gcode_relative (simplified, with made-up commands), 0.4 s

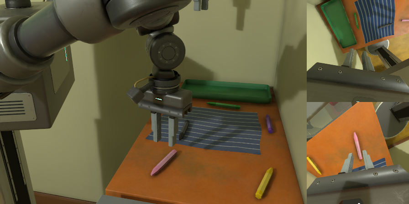R 401 -237 933, 0 0 -100, -80 60 0, 29. L 556 121 1185, 0 0 -100, -79 -62 0, 26. Base. Camera 337 -831 1283, 6 92 -40, 100 -8 -2

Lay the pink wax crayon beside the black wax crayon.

T1 G91 G1 X0.3 Y0.7 Z-42.9
